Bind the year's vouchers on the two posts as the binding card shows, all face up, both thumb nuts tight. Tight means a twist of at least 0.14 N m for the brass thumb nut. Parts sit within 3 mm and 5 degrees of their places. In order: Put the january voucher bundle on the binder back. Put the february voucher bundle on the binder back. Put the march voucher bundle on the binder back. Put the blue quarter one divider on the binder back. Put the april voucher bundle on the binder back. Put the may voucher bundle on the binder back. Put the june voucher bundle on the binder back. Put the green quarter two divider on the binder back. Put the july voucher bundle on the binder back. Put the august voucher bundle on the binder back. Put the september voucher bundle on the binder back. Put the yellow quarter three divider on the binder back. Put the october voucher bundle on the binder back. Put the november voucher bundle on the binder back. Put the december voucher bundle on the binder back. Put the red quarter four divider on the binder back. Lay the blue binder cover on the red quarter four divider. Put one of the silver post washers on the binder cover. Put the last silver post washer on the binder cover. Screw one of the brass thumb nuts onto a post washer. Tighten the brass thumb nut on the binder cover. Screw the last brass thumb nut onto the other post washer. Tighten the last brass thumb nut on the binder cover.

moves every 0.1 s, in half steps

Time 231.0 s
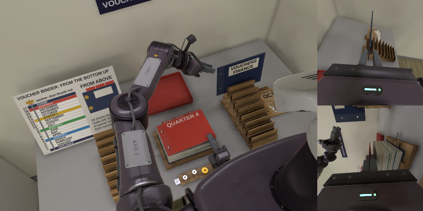C555 R531729372467501595506600501001e613688283 L538686423580557517533482407016e471627333

L500498496
hold
hold
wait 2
L498498496
R498498498
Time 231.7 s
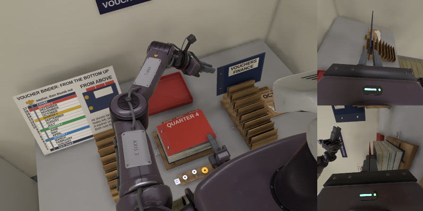C555 R531729372467501595506600501001e613688283 L538686423580557518533483407016e471627333

L498498494
hold
hold
hold
R500498498500500500514 L508504497
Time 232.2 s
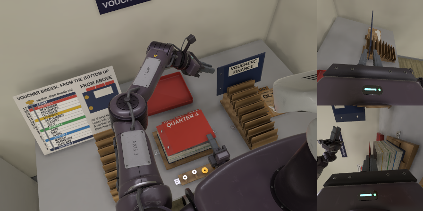C555 R531729372467501595506600501001e613688283 L538687423580557518533483407016e471627333

R500498498500500500508 L518510501
L532520502
L540526503
L536522504
L524514500500500500484
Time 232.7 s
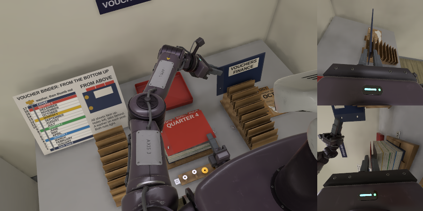C555 R531729372467501595506600501007e613688283 L546692425580557517532483407016e481630334

L510504497
L502500496
hold
L500496494
L496490496
